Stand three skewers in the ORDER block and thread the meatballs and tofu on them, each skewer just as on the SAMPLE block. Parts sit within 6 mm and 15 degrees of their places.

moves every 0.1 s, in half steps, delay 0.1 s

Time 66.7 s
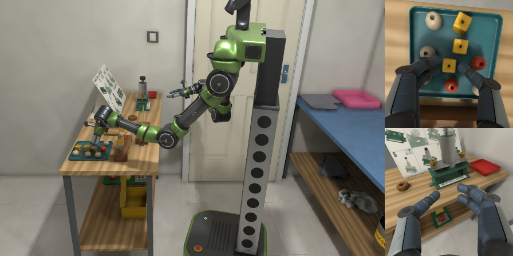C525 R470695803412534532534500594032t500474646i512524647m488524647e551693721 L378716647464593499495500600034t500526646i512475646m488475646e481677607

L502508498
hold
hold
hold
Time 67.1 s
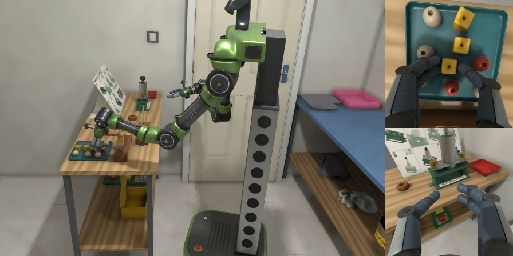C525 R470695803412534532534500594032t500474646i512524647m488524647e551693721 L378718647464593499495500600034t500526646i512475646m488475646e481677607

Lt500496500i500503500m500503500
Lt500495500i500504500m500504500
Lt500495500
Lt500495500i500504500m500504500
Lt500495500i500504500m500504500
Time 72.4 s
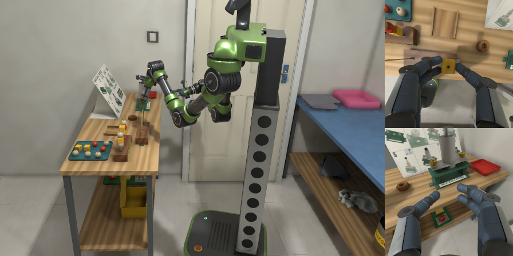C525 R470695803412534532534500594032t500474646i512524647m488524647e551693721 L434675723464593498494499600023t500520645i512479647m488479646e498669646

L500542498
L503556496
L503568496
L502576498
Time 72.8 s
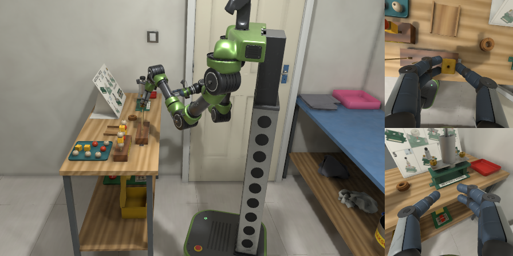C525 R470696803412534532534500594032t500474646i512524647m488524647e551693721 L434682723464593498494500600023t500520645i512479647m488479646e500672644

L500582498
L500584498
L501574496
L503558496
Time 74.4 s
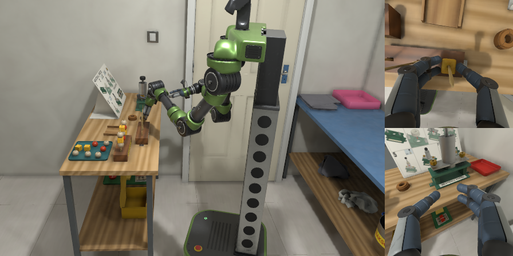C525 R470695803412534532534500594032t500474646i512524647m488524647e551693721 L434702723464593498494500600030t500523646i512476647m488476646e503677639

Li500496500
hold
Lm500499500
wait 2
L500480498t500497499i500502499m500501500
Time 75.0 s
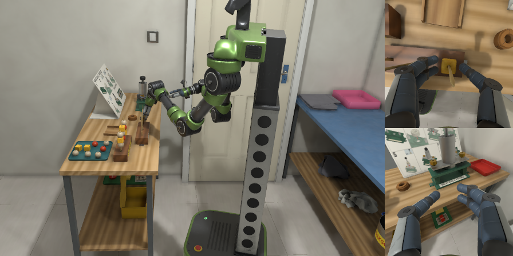C525 R470695803412534532534500594032t500474646i512524647m488524647e551693721 L434702723464593498494500600039t500529646i512472647m488473646e503677639

L500458498m500502500
L500424498t500498500m500501500
L503400496t500501500i500500501
L503382496t500501501i500500501
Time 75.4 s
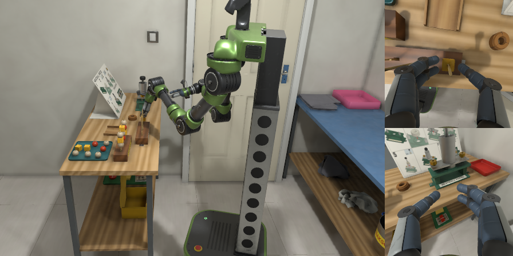C525 R470695803412534532534500594032t500474646i512524647m488524647e551693721 L434693723464593498494500600036t500527645i512474646m488474646e501675641

L498378489
L479394464500500502500
L458418435497500504500
L438452405495500507500
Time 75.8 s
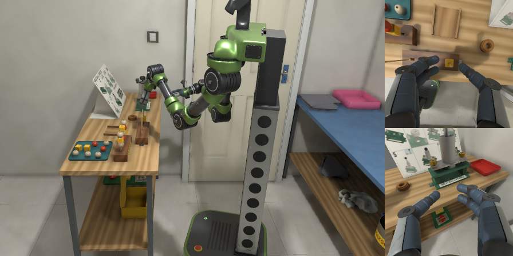C525 R470696803412534532534500594032t500474646i512524647m488524647e551693721 L431675718463593498494500600036t500527646i512474647m488474646e497670644

L426476389495500507500
L424492381495500507500
L422496378495500507500
L422498378495500507500
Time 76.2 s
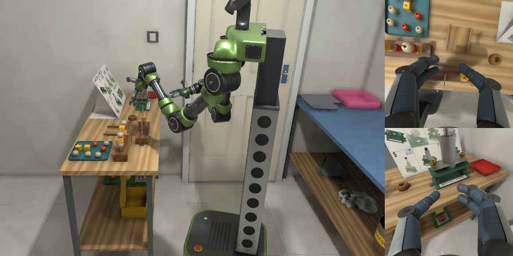C525 R470695803412534532534500594032t500474646i512524647m488524647e551693721 L418672700459591495494502600036t500527646i512474647m488474646e491672636

L420500378494500509500
L420506378494500509500
L422516378494500509500
L423530383493500507500
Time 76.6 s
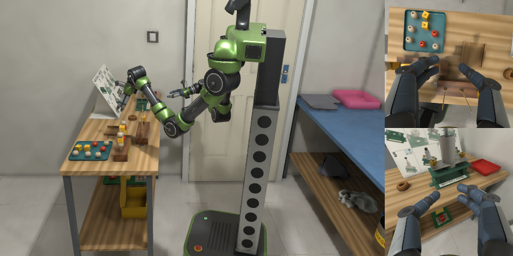C525 R470695803412534532534500594032t500474646i512524647m488524647e551693721 L406673683456589493494505600036t500527646i512474647m488474646e488674629

L425544387495500507500
L430560392495500507500
L433574396495500507500
L437584401495500507500
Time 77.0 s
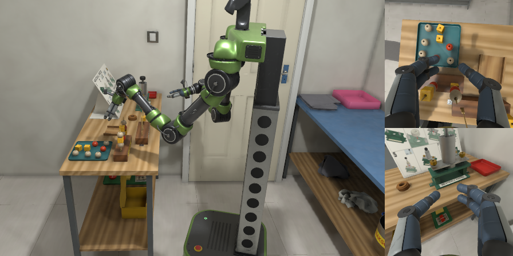C525 R470695803412534532534500594032t500474646i512524647m488524647e551693721 L392682663452587490494508600036t500527646i512474647m488474646e486678618

L440590406495500507500
L442594408
L443596410497500506500
L447590415497500506500
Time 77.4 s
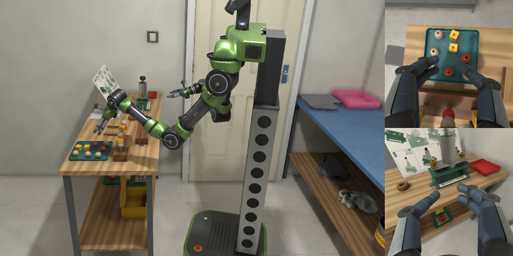C525 R470695803412534532534500594032t500474646i512524647m488524647e551693721 L382697648449585488494510599036t500527646i512474647m488474646e487680610

L451582424497500506500
L463564438497502506500
L473546455
L486526473
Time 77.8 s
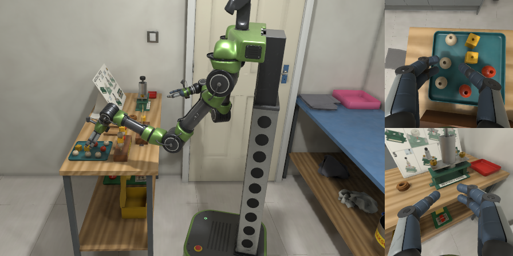C525 R470695803412534532534500594032t500474646i512524647m488524647e551693721 L375709637447584487494512599036t500527646i512474647m488474646e487681605

L494512487500500502500
hold
hold
hold
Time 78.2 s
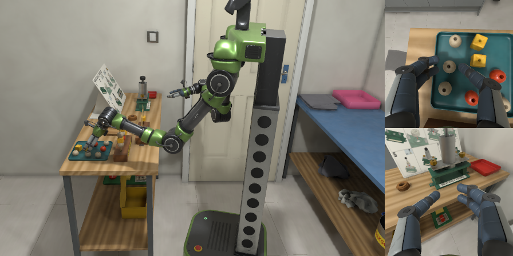C525 R470695803412534532534500594032t500474646i512524647m488524647e551693721 L374711636446583487494512599036t500527646i512474647m488474646e487681605

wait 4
L502498500
hold
hold
hold
L500508498
L500520500
L502532500
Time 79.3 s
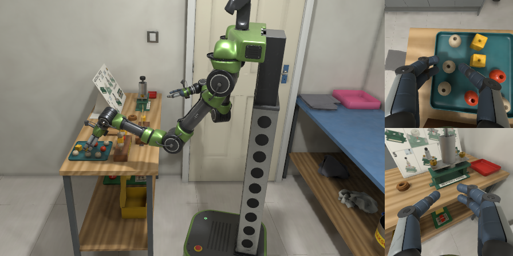C525 R470695803412534532534500594032t500474646i512524647m488524647e551693721 L373712636446583487494512599036t500527646i512474647m488474646e487681605

L502536498
L502534498
L502528498
L502518498
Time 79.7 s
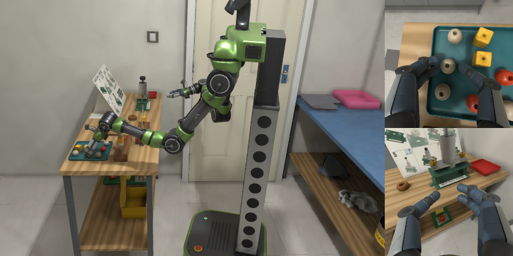C525 R470695803412534532534500594032t500474646i512524647m488524647e551693721 L373718636446583487494512599036t500527646i512474647m488474646e488682605

hold
hold
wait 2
Lt500494500i500505500m500504501
hold
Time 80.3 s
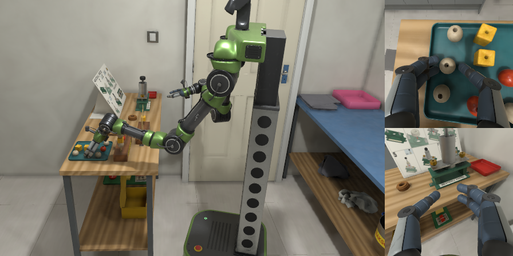C525 R470695803412534532534500594032t500474646i512524647m488524647e551693721 L374719636446583487494512599036t500527646i512474647m488474646e488682605

Lt500494500i500506500m500505500
Lt500494500i500506500m500506500
Lt500494500i500506500m500506500
Lt500499500i500501500m500506500
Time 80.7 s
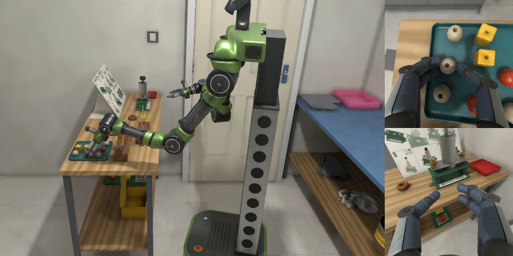C525 R470695803412534532534500594032t500474646i512524647m488524647e551693721 L374719636446583487494512599024t500521646i512479647m488479647e488682605

Lt500497499i500503499m500502499
Lt500496498
hold
L500498498
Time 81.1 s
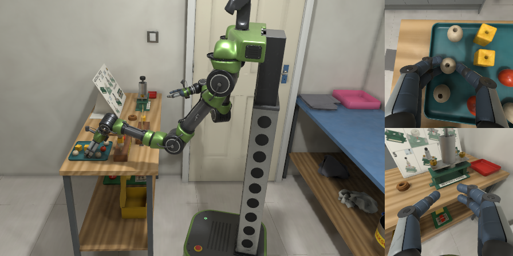C525 R470695803412534532534500594032t500474646i512524647m488524647e551693721 L374719636446583487494512599023t500520646i512480647m488480647e488682605

Li500503499m500502499
hold
hold
L502480498
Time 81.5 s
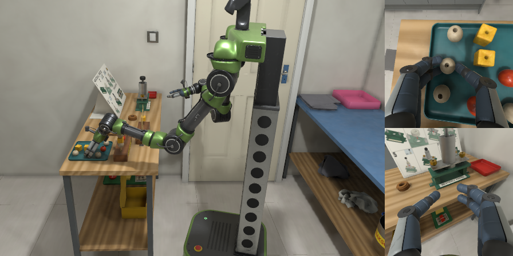C525 R470695803412534532534500594032t500474646i512524647m488524647e551693721 L373719636446583487494512599022t500519645i512480647m488480647e488682605

L504458501
L512428512
L526408526
L545398548
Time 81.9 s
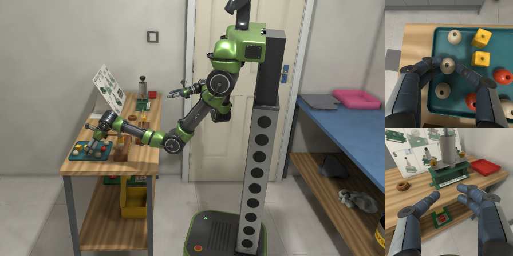C525 R470695803412534532534500594032t500474646i512524647m488524647e551693721 L374714636446583487494512599022t500519645i512480647m488480646e488682605

L561396564498498500500
L569400574
L573400578
L575402579
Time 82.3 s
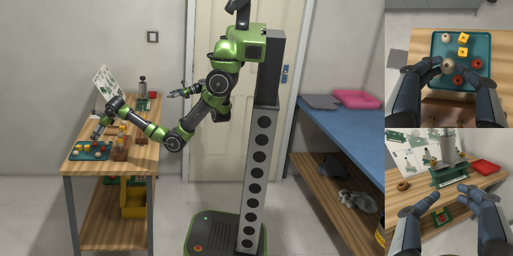C525 R470695803412534532534500594032t500474646i512524647m488524647e551693721 L384695647446583486493512599022t500519645i512480647m488480646e489682611

L576406581
L582414586
L587424591
L590440597
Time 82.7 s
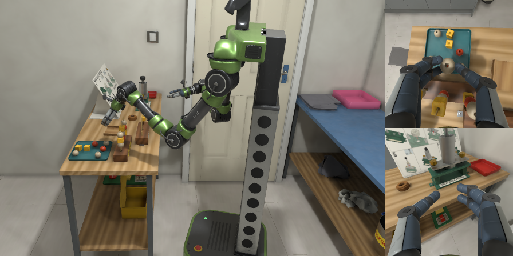C525 R470695803412534532534500594032t500474646i512524647m488524647e551693721 L395682659446583486493513599022t500519645i512480647m488480646e490681616

L592454599
L590470597
L585482588
L568492569
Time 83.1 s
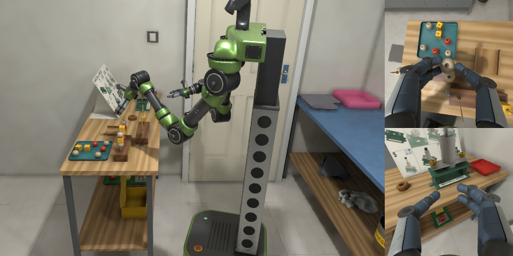C525 R470696803412534532534500594032t500474646i512524647m488524647e551693721 L411673678446583486493513599021t500519645i512480647m488480646e495679627

L551496551
L530498529
L514500512
hold
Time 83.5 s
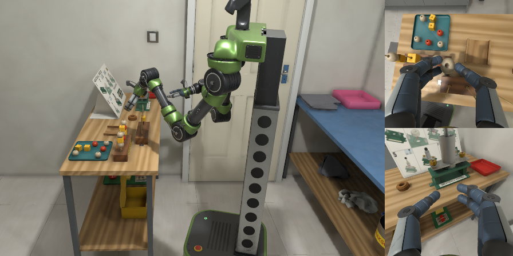C525 R470695803412534532534500594032t500474646i512524647m488524647e551693721 L419673686446583486493513599021t500519645i512480647m488480646e498679630

hold
hold
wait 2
L521498497
L541498496
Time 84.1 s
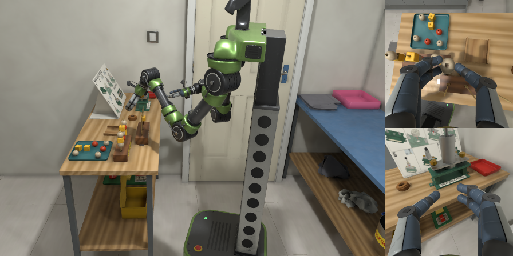C525 R470696803412534532534500594032t500474646i512524647m488524647e551693721 L420673686446583486493513599021t500519645i512480647m488480646e498680630

L565498496
L580498496
L582504497
L571510497
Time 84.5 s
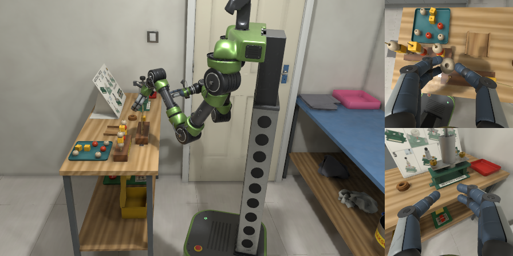C525 R470695803412534532534500594032t500474646i512524647m488524647e551693721 L430673686446583486493512599021t500519645i512480647m488480646e502682629

L547520497
L525526498
L510530500
L504534499t500498500i500504499
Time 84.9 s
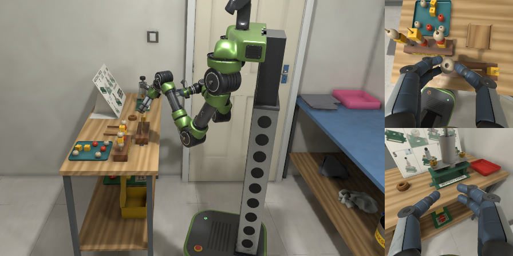C525 R470695803412534532534500594032t500474646i512524647m488524647e551693721 L437677686446583486493513599021t500519645i512480647m488480646e509685626

L502544498
L500556498
L501568496
L501576496
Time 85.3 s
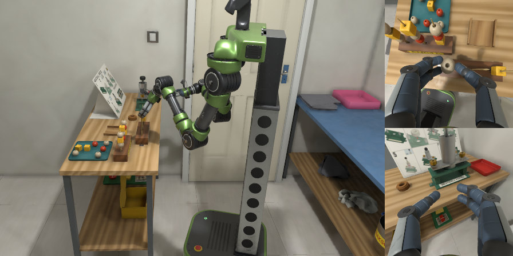C525 R470695803412534532534500594032t500474646i512524647m488524647e551693721 L437686686446583486493513599021t500519646i512481647m488481646e512688622

L501582496
L502582498
L502574498
L502558498
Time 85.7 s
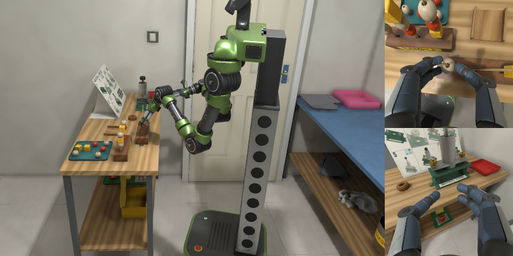C525 R470695803412534532534500594032t500474646i512524647m488524647e551693721 L437699686446583486493513599021t500519646i512481647m488481646e516690617

L502536498
hold
hold
hold
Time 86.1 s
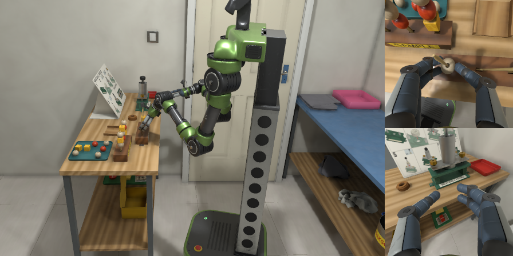C525 R470695803412534532534500594032t500474646i512524647m488524647e551693721 L437704686446583486493513599021t500519646i512481647m488481646e517691616

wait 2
Lt500498499i500502499m500501500
Lt500499500i500501500
Lt500501500i500499500m500499500
Lt500503500i500498500m500498500
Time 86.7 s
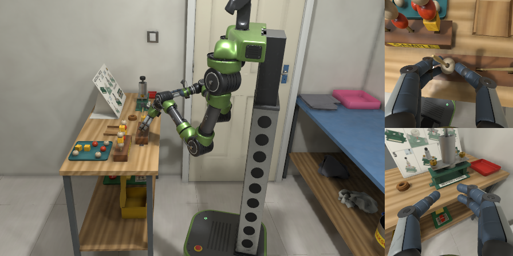C525 R470695803412534532534500594032t500474646i512524647m488524647e551693721 L437704686446583486493513599022t500519646i512481647m488480646e517691615

Lt500504500i500496500m500496500
Lt500505500i500495500m500495500
Lt500508500i500493500m500493500
Lm500495500
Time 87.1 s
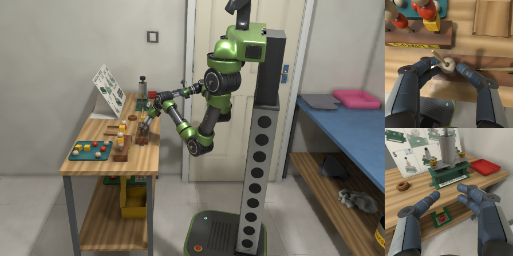C525 R470695803412534532534500594032t500474646i512524647m488524647e551693721 L437704686446583486493513599033t500525646i512475647m488475646e517691615

hold
hold
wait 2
L501482496t500497499i500503499m500502500
L501460496t500496499
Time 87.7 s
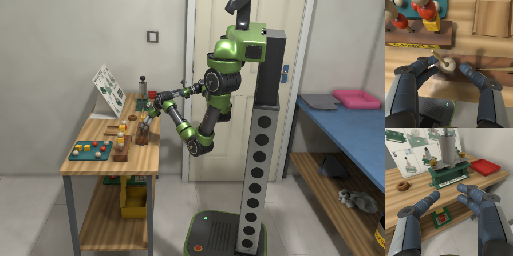C525 R470695803412534532534500594032t500474646i512524647m488524647e551693721 L437704686446583486493513599040t500530646i512472647m488472647e517691616

L500428498t500497500i500502500m500501500
L502404498t500500501i500500501
L502384498t500501500i500499500
L499378496500502500500t500501500
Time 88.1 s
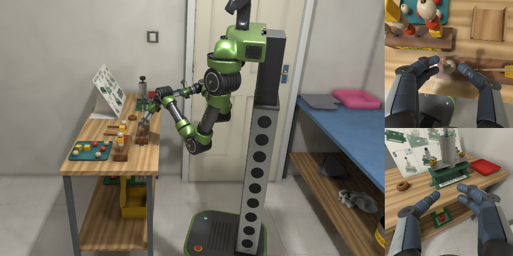C525 R470695803412534532534500594032t500474646i512524647m488524647e551693721 L437692686446583486493512599036t500527646i512474647m488474646e513689620

L479388478503510496500
L454408460505522493500
L428440440506534491500
L412468427506542489500
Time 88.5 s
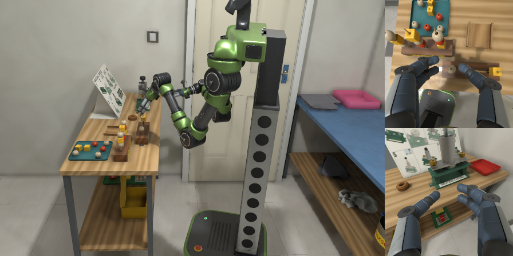C525 R470696803412534532534500594032t500474646i512524647m488524647e551693721 L433675683447585491501511599037t500527645i512474646m488474646e504684624

L405486420506544487500
L402494418506546487500
L401498420504546486500
L401502420504548486500
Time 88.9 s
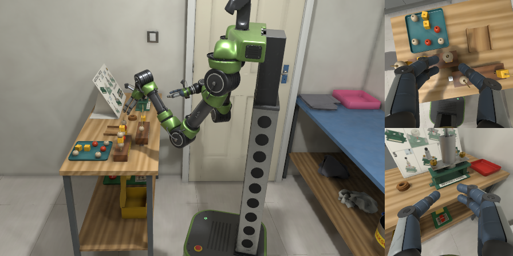C525 R470695803412534532534500594032t500474646i512524647m488524647e551693721 L419673673452588504523508597037t500527645i512473646m488474646e494682619

L403514420502548484500
L405532422502546486500
L414560430500542486500
L426588440500536490500
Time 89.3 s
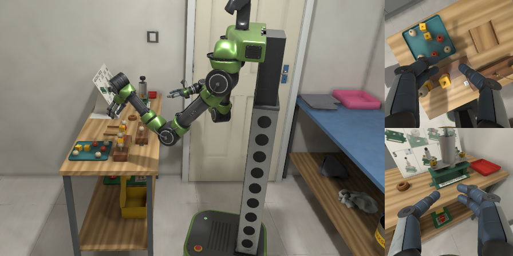C525 R470695803412534532534500594032t500474646i512524647m488524647e551693721 L403675660463591517549503587037t500527645i512473646m488474646e480675612

L446612455499526492500
L463624468501518494500
L477626478501512496500
L484616483500508498500
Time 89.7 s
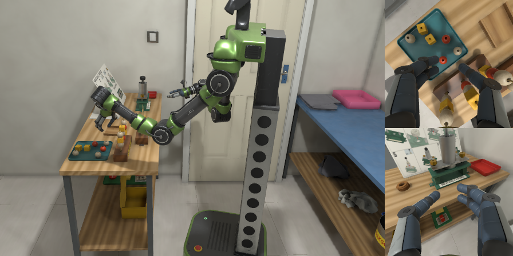C525 R470695803412534532534500594032t500474646i512524647m488524647e551693721 L391694652472593523564500577037t500527645i512473646m488474646e475672606

L492594487500506500500
L493568491
L497538493
hold
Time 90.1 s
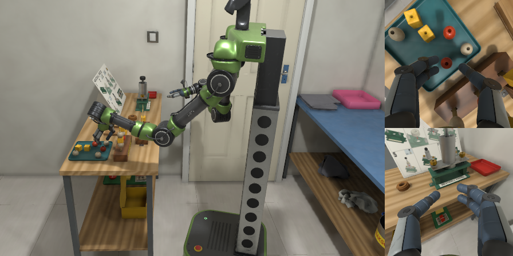C525 R470695803412534532534500594032t500474646i512524647m488524647e551693721 L389709650474593524566499575037t500527645i512473646m488474646e476673605

hold
hold
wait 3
L502508498500502500500
L502520498
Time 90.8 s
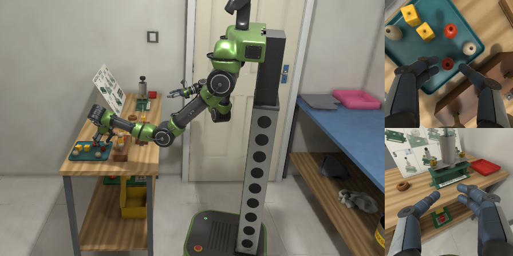C525 R470695803412534532534500594032t500474646i512524647m488524647e551693721 L389711650473593524566500575037t500527645i512473646m488474646e476673605

L502530498
L502534498
L502534498498500500500
L502528498
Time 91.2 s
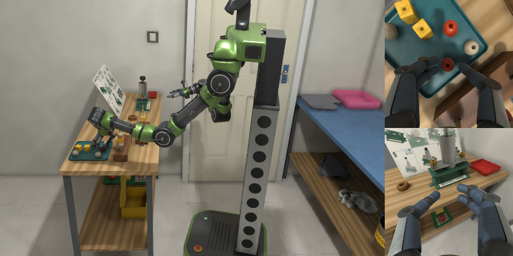C525 R470695803412534532534500594032t500474646i512524647m488524647e551693721 L389715650474593524567500574037t500527645i512473646m488474646e476673605

L502518498
hold
hold
hold
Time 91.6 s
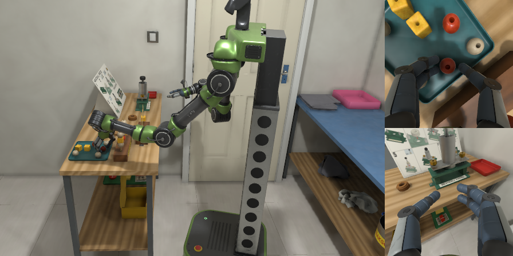C525 R470695803412534532534500594032t500474646i512524647m488524647e551693721 L389719650474594524567500574037t500527645i512473646m488474646e476674605

hold
Lt500495500i500504500m500505500
hold
Lt500495500i500504500
Lt500495500i500504500m500505500
Lt500495500i500504500m500505500
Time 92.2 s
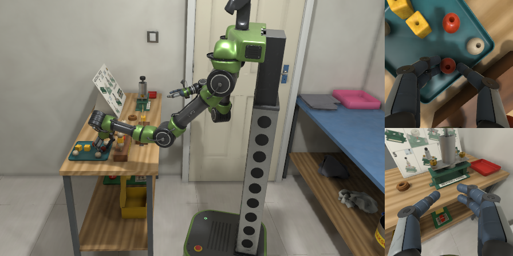C525 R470695803412534532534500594032t500474646i512524647m488524647e551693721 L389719650474594524567500574028t500523645i512477646m488478646e476674605

Lt500499500i500504500m500501500
Lt500501500i500504501m500499500
Lt500498499i500499500m500502499
Lt500495498i500500499m500504499
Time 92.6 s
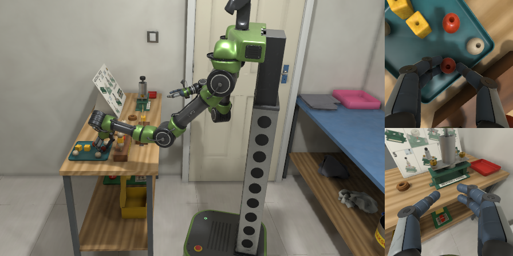C525 R470695803412534532534500594032t500474646i512524647m488524647e551693721 L389719650474594524567500574025t500522646i512481647m488479647e476674605

Li500500499
Lt500496499
Li500502500
hold
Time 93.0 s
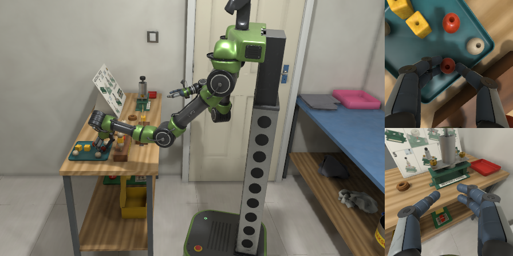C525 R470695803412534532534500594032t500474646i512524647m488524647e551693721 L389719650474594524567500574023t500520645i512479646m488479647e476674605

hold
L500482498
L502462500
L505434505502496500500
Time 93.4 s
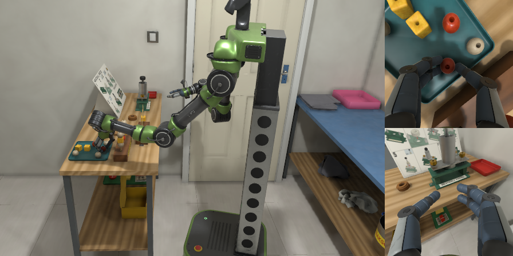C525 R470695803412534532534500594032t500474646i512524647m488524647e551693721 L389718650474594524567500574023t500520645i512480646m488480647e476674605

L512412514500494500500
L522396530500488500500
L530388543500482500500
L536386552500476500500
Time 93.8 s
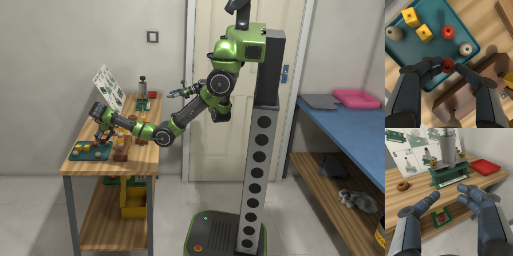C525 R470695803412534532534500594032t500474646i512524647m488524647e551693721 L391704653473594522564500577022t500519645i512480646m488480647e477673608

L539386559500474500500
L544390566500472500500
L549398573502470500500
L556412582502466500500
